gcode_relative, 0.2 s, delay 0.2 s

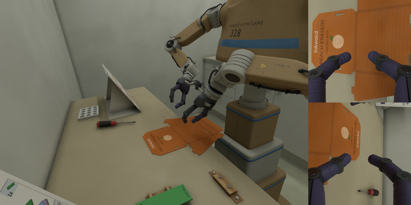R 411 -91 974, 72 52 -45, 52 1 85, 26, tips 0 -22 146, 0 21 147. L 408 36 940, 32 -43 -84, -94 -7 -32, 26, tips 0 21 146, 0 -21 146. Base. Camera 727 529 1287, -30 -87 -40, -93 36 -10

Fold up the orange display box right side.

T1 G91 G1 X-30.0 Y-21.8 Z-15.6 A-4.9 B2.6 C10.3 S26.4
T2 G91 G1 X0.0 Y0.9 Z0.0 A0.1 B-0.2 C0.2 S26.0
